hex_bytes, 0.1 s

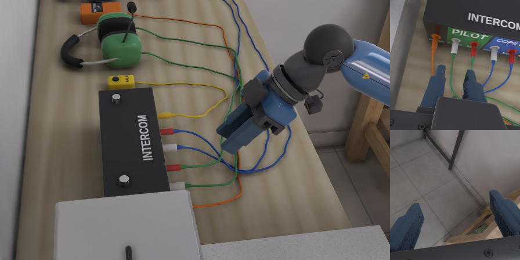R 713 645 1094, -56 67 49, 35 -35 87, 94. L 85 621 671, -63 77 -10, -16 0 99, 28. Base. Camera 772, 3 67 74, 100 -4 0

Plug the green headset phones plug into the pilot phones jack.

done
